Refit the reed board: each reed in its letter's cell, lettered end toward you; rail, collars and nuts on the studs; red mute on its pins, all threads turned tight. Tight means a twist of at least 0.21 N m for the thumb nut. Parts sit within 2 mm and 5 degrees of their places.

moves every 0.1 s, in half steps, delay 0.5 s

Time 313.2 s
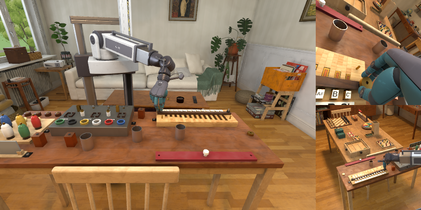C527 R506593428501600500449501414018t516530622i525562623m506564623r492528565l483531557e495538473

hold
hold
Rt500519493i497490497m500489495
R498500504502494500500t500507498i499497499m500496499
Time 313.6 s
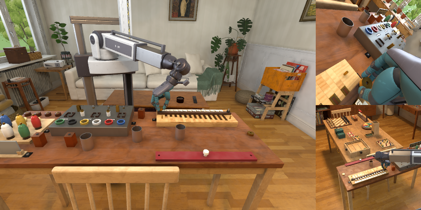C527 R506593428501600500402501479018t516530622i525562623m506564623r492528564l483531556e510538457

R498500504502484500500t500499500i500501500m500501500r500499500
R498500504500470498500r500499500
R498500504500436498500t499499500m500501500r500500499
R498500504500400500500i500500499r500501500
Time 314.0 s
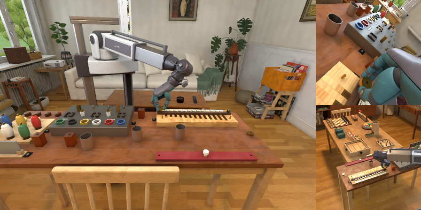C527 R506593428500600499400500490018t516530622i525562623m506564623r492529564l483531556e512538454

R500500504498382500500t499498500i500502500m500503500
R500500502498380500500t499494499i500506499m500507499r500500503l500499504
R500500504498380500500t499495500i499508500m500508499r499501506l499500505
R498500504498380498500i499505500m500504499l499500507
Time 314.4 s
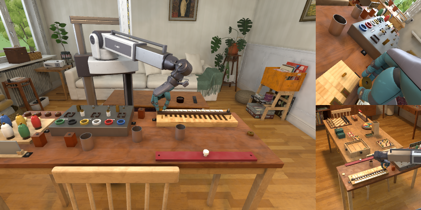C527 R506593428500600500402500479022t517528622i525564623m506566623r492528564l483531556e511538457

R496498504498382498500l500500507
R496498504498386498500r499502505l500501507
R496498504498392498500r500502505
R496496502496398498500r500501503l500502504
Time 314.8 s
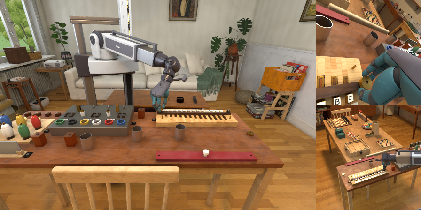C527 R506593428500600501445501417027t516526622i525567623m506569623r493529565l483531557e497538472

R496498500496398496500r500501503
R496498500498398496500l501501502
R496498498498396498500r500500502
R496498498498388498500
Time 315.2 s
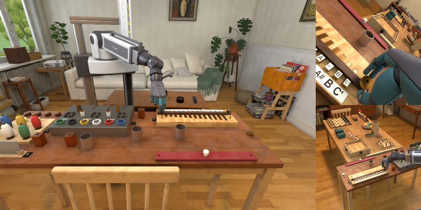C527 R506593429499600502526502404035t515522622i524572623m506573622r492530572l482531565e476537475

R496498500500382498500l500500501
R496498500500382498500l500500501
R496500498500388498500t500503499i500499500m501499500
R496502498500404498500t500506499i500497500m501496500
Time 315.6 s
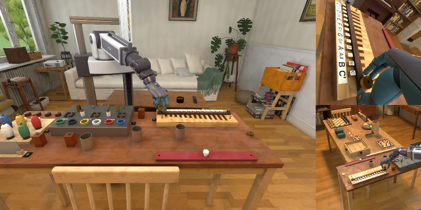C527 R506593429499600501585501447035t515522622i524572623m506573622r492532577l482532569e464537464

R496500498500426500500t500505500
R498500500500454500500t500504500i500497500m500496500
R500500500500478500500t500503500i500497500m500496500
R498502500500492500500t500504500i500497500m500496500
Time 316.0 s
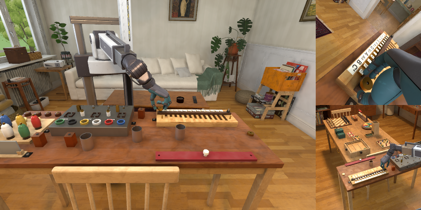C527 R505593429499600500596501528035t515522622i524572623m506573622r492532578l482532570e465537443

Rt499499500i500497500m500496500
Ri500497500m500501500
R498500502500506500500i500497500
R498500502500520500500t500499500i500497500
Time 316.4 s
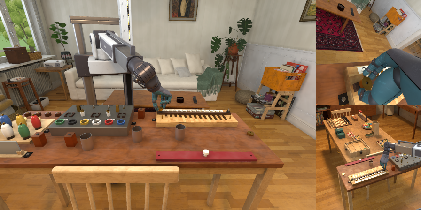C527 R505593429500600500568500574026t515527622i524569623m507569622r492532578l482532570e474537431

R498500502500540500500i500496500
R498502502500574500500i500498500
R498500502498600500500t501508498i499498499m499497499r500500499
R498500502498610500500t502518494i498493498m499492497r500499496l501499497
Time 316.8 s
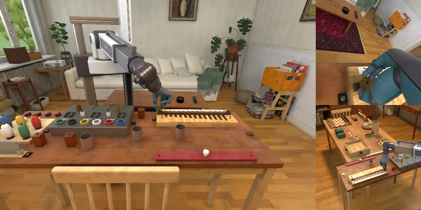C527 R505593429500600500565500576023t515528622i524565623m507566623r492532578l482532570e474538430

R500500502498612500500t503526490i497488496m499487495
R500500502498612498500t502522491i498487496r500499496l502499496
R498500500496610498500r500499496l502500496
R498498500496604500500r500499496l502500496
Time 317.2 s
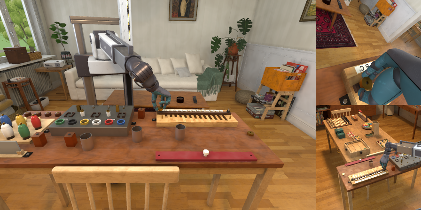C527 R505593429500600500585500552024t515527622i524563623m507568623r492532578l482532570e469538436

R500500500498598502500r500499496l501499496
R500500500500598500500i497486497r500499496l501499496
R498498500498598500500
R498498500498602502500t501521492m500488496r500499496l500500497
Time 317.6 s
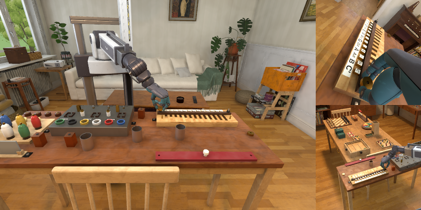C527 R505593429500600501596501472019t516531621i524563623m506567622r492531575l482531567e462537457

R498500500498608502500
R496500500498612500500i497487496r500499496l500500498
R496498500498612500500
R496500500500612502500i497488496r500500496l500501499
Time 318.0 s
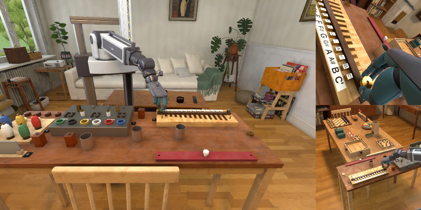C527 R506593429500600501551501414018t516531621i525563623m506567622r492529571l484531562e470537472

R496500500502612502500
R494500501502612500500
R494500501500612500500
R496498504500584502500
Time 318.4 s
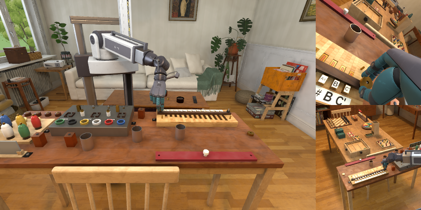C527 R506593428501600500475500403018t516531621i525562623m506566622r492528567l483530558e488538476

R496498504502538502500
Rt500519493i498491498m500491497r500500498l501500500
Rt500522491i498490497m500490496
hold
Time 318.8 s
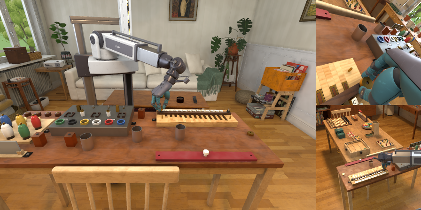C527 R506593428501600500412501453018t516530621i524562623m506566622r492528565l483531557e506538463

Rt500511497i499495499m500495498r500500499
Rt500499500i500499500m499500500r500500501l500500501
R498500504500490500500i499500500m500501500
R498500504500478500500t500499500i499500500
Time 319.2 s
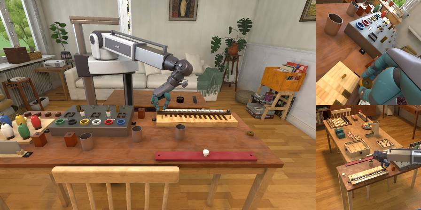C527 R506593428500600500401500490019t515530622i524561623m506566622r492528564l483531557e511538454

R498500504500452500500i499501500m500501500
R498500504500418500500t499499500i500501500m500502500
R500500504500396498500t499495500i500506500m500505500r500500501l500500501
R500500504500390498500t499493500i500510500m500506500r499501506l500500506
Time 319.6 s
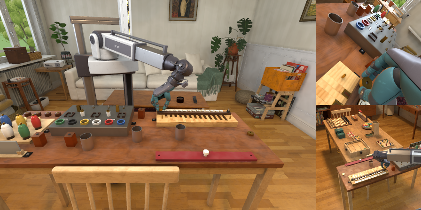C527 R506593428500600500401500490020t516529622i525563623m506566623r493528564l483531556e512538454

R498500504498390500500t499495500i500510499m500504500l500499507
R498500504498388500500t500499500i500504499m500501500r499500506l500500506
R498500504498388498500i500500499r500502506l500500506
R498498504498390498500i500498500r500502505l500500505
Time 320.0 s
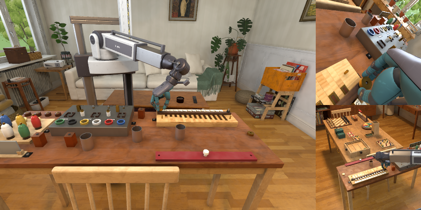C527 R506593428500600500410500457024t516528622i524564623m506568623r493528565l483531557e508538462

R496498504498394498500r500502505l500500504
R496498502498398498500l500501503
R496498502496398498500
R496498502496400496500l500502503
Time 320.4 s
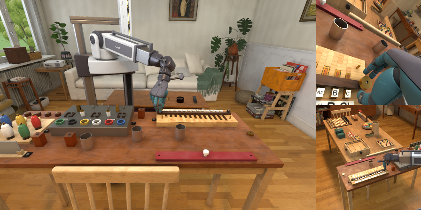C527 R506593429500600501468501405037t515522622i524574623m506573623r492529572l483530563e490538475

R494498499498400496500
R494498498500396498500
R496498498498392498500
R498498500498392496500
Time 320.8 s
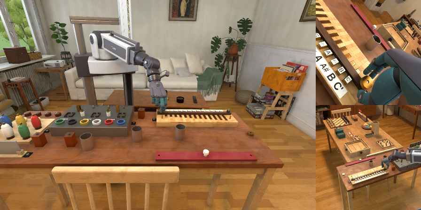C527 R506594429499600502543502410035t515523622i524572623m506573623r492531578l482531568e472537473

R496498500500390498500
R496500498500392498500
R496500498500396498500t500502500i500496500m500498500
R496500500500410500500t500505500i500494500m500496500
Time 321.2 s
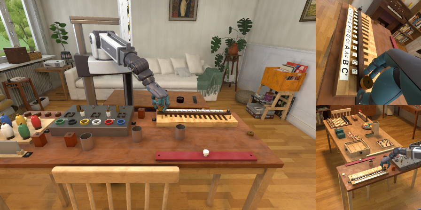C527 R505593429499600501593502463034t515523622i524572623m506573623r492531579l482532570e463537460

R498500500500428500500i500494500m500496500
R500500500500454500500t500505500i500494500m500496500
R498502500500478500500t500504500i500494499m500496500
R498502502500492500500t500501500i500494499m500496500
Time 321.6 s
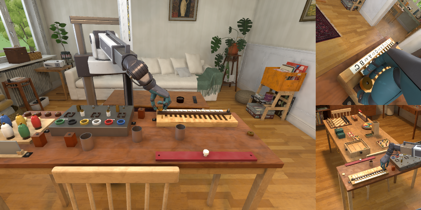C527 R505593429500600500591500541034t515523622i524572623m506573623r492531579l482532570e467538440

Rt499499500i500499500m500495500
Rt500508498i499498500m500497499r500500498l500500499
R496500500500506500500t502518493i498493498m500494497r500499496l501499497
R496500500500520500500t502523491i498490497m500492496l501499496
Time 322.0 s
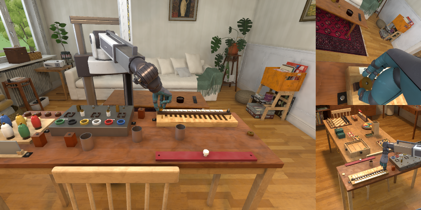C527 R505593429500600500559500581025t515527622i524566623m506568623r492531579l482532570e476538429

R498500502500542500500t502518494i499492498m500492497r500499496l502499496
R500500502500574500500i499491498m500490497r500499496l501499496
R500500502498602500500t502518494i498490498r500499496l501499496
R500500504498614500500t502520493i498489497m500489496r500499496l501499496
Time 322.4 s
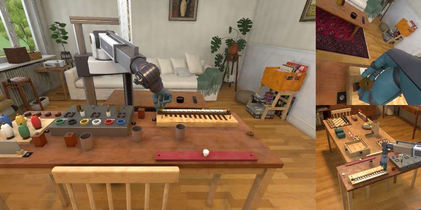C527 R505593429500600500556500583022t515527622i524563623m506565623r492531578l482532570e477538429

R498500502498616500500t503523491i498488497m499488495r500499496l501500496
R498502502498616500500t503524490i498487496m499487494r500499496l501500497
R498502502496612500500r500499496l500500497
R498500502496606500500r500499496
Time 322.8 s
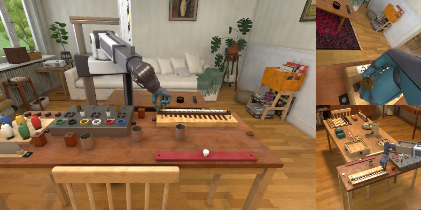C527 R505593429499600500579500561019t515530621i524562623m506566623r492530574l483531565e471538434

R498500502496600500500r500499496l500500498
R500500502498596500500
R500500502498596500500
R498500500498600502500r500501498l500501500
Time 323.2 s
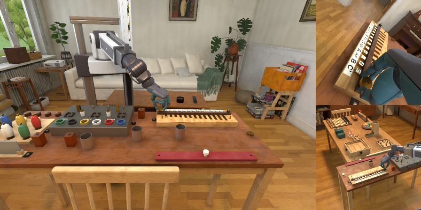C527 R506593429499600501598501480018t515531621i525562623m506566623r492529570l484530560e462537455

R498500500498608502500
R498500500498614502500
R498498500498616502500t502522491m500487495r500501498
R498498500500616502500
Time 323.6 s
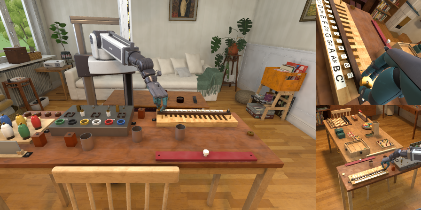C527 R506593429500600501558501418018t516531621i525562623m506566622r492528566l483530557e468537471

R496500500500616502500
R496500500500616500500
R496500502502616500500
R496498502502594500500
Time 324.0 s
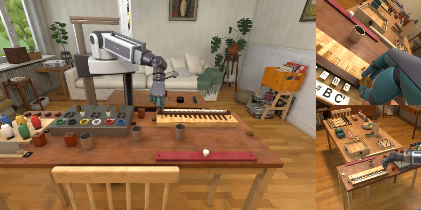C527 R506593429501600500483501401018t516531621i525563623m506566622r492529565l483531557e485538476

R496498502502548502500
hold
R498498502500502500500
hold
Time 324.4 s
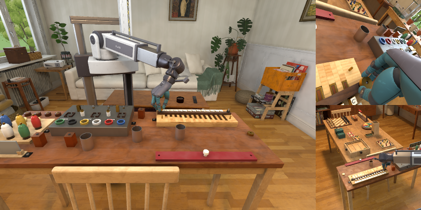C527 R506593428501600499414500449018t516531621i525562623m506565622r492529564l483531556e506538465

hold
R496498502502498500500t500513495i498493498m500493497
R496498502500494500500t500501500i500499500m500499500r500500499
R498498502500486500500t500499500i500501500m500501500r500499500
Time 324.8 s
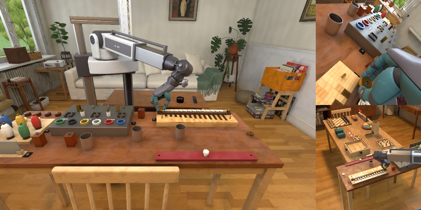C527 R506593428500600500401500489018t517531622i525562623m506565622r492529564l483531556e512538455

R498500504500472500500m500501500r499500500
R500500504500436500500i500501500m500501500r500501500
R500500502500402498500t499500500i500501500m500502500r500501500
R500500504500386500500t499496500i500505500m500505500
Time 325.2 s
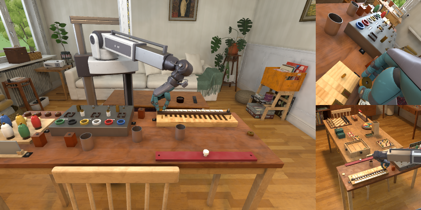C527 R506593428500600500401500489018t516530622i525562623m506565622r492529564l483531556e512538454

R498500504498382500500t498493500i499508500m500506500r500500505l500499505
R498500504498380498500m500504500r499500506l500499507
R498500504500382498500t499498500i499504500m500501500r499500507l499500506
R498500504500384498500r499500505l500501504
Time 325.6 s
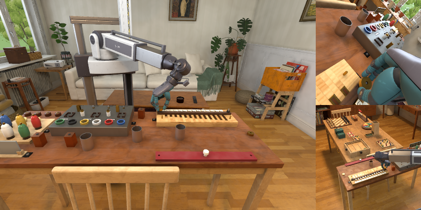C527 R506593428500600500406500465022t517528622i525564623m506567622r492529565l483531557e509538460

R498500504498388498500r500500505l500501503
R496498502498392496500r500501503l500502505
R496498502498398496500r500502504l500501506
R496500500498402496500l500501505
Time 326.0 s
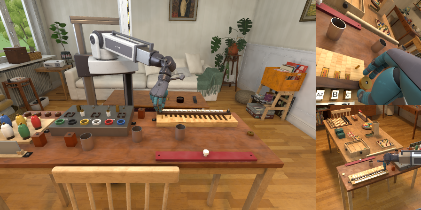C527 R506593428500600501465501406034t516523622i524571623m506572623r492529569l483530560e491538474

R496500500500400498500l500501502
R496500500500396498500l500500502
R498498500500390496500l500500501
R498498500502384496500
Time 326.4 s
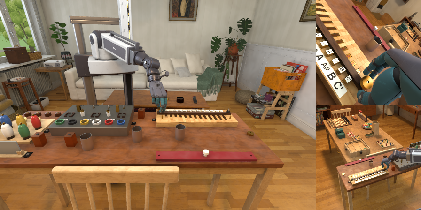C527 R506593429499600501546502411034t515523622i524572623m506572623r492530575l482531565e471537473

R498498498502382498500
R496500498502382500500
R498500500502382500500
R498500500502388500500t500503500i500498500m500498500
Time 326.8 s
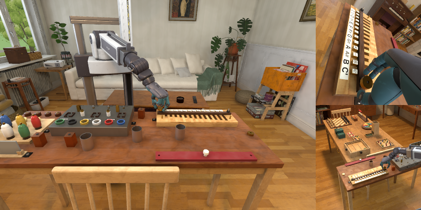C527 R505594429498600500594501466034t515523622i524572623m506572623r492531578l482532570e463537459

R498498498504406500500t500505500i500495500m500496500
R498498498504428500500
R500500500502454500500t499505500i500495500m500496500
R500500502500478500500t499504500i500495500m501496500
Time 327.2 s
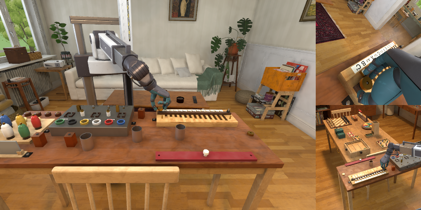C527 R505593429500600499587501549034t515523622i524572623m506572623r492531578l482532570e468538438

R498500502500492500500t499499500i500495500m501496500
Ri500495499m500496500
Ri500494499m500501500
R498502500500506500500t500509498i499497500m500498499
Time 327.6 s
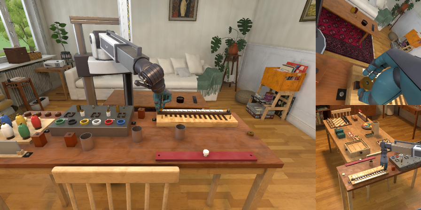C527 R505593429500600500536500593027t516527622i524568623m506569623r492531578l482532570e482538426

R498502500500520500500t501519494i499494498m500493497r500499496l501500497
R498500500500542500500t502524492i498490498m499489496l501499496
R498500502500574500500t502518494i498491498m499491497r500499496l502499496
R500500504500600500500i498491498r500499496l502499496
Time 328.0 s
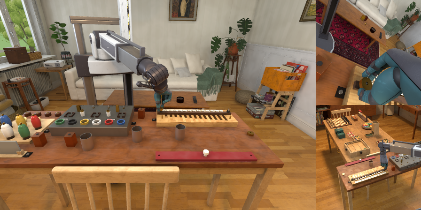C527 R505593429501600500526500597023t515526622i524563623m507565623r492531578l482532570e485538425

R500500504498610500500t502518493i498490497m500490496r500499496l501500496
R500500502498612500500t503522492i498489497m500489496r500499496l501499496
R498500502498612498500t504524490i498488497m500487495r500499496l501499496
R498500502498614498500m499487495r500499496l501500496
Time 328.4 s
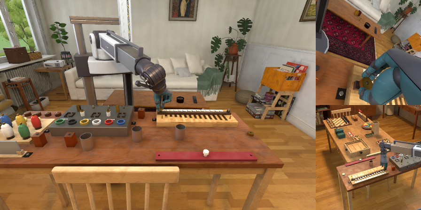C527 R505593429500600500541500591019t515530622i524563623m507565623r492531576l482532568e481538426

R498500502498614500500i498487496r500499496l500500497
R498500500498610500500r500499496
R498500500496602500500m499486494r500500496l500500498
R498500502496596502500
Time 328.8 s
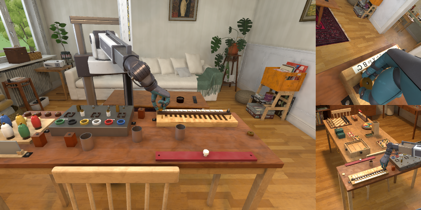C527 R505593429499600501593501536019t515530622i523562623m506565623r492530572l483531563e466538440

R498500502498594502500
R498500502500596502500t502522491i498485496r500500497l500501500
R498500500500602502500
R498500500498608502500
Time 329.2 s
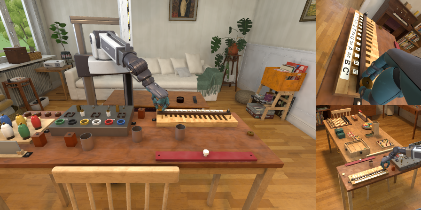C527 R506593429500600501589500455018t516531621i524563623m506565623r492528568l483530558e463537461

R498498500498612504500
R496498500500614502500
R496498500500614500500
R496498502500614502500
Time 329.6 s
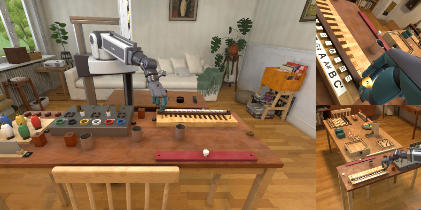C527 R506593429501600501538501407018t516531621i524563623m506565623r492529565l483531557e472537474

R496500502502614502500
R496498502502612500500
R496498502502586500500t501520493i497489497m500489496
R496498502502542502500t501516495i497492498m500491497
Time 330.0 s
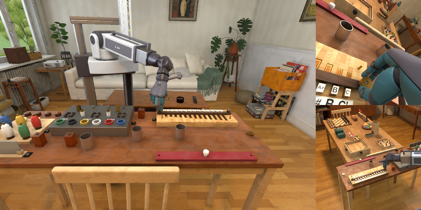C527 R506593428501600500458500409018t516530622i525562623m506564622r492528564l483531556e492538474

R498498504t503517494i498491498m500490496
Rt505520492i498490497m499488495
R498498506500500500500t506523491i498489497m499487494
Rt506524491i497488497m499486494
